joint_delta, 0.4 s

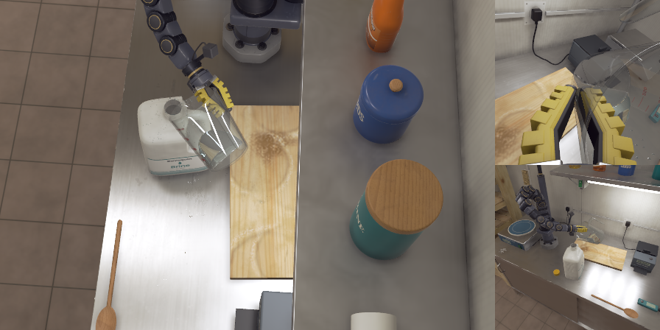R joints 40 7 24 33 46 14 28, 382 -55 326, 70 66 -26, 71 -68 20, 0. Camera 1089 -8 1746, -38 1 -93, -6 100 4

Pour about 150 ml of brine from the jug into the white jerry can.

R527511516502498514453500
